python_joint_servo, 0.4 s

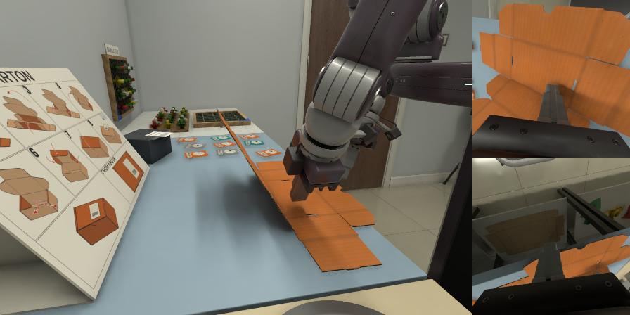R joints -27 39 45 123 0 -53 27, 298 -65 16, 39 20 -90, -4 98 20, 0. L joints -6 37 51 69 57 34 -46, 455 46 34, 0 -47 -88, 1 88 -47, 0. Torso joints 706. Base. Camera 640 441 258, -16 -93 -34, -99 17 -2
right.servo_j([-0.478, 0.678, 0.793, 2.139, -0.003, -0.921, 0.477])
right.gripper.move(0.000)
left.servo_j([-0.097, 0.648, 0.887, 1.201, 0.999, 0.590, -0.805])
left.gripper.move(0.000)
torso.move(0.706)
base.move(0.000, 0.000, 0.000)

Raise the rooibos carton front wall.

right.servo_j([-0.502, 0.723, 0.788, 2.084, 0.011, -0.909, 0.522])
left.servo_j([-0.098, 0.724, 0.865, 1.145, 0.975, 0.601, -0.812])
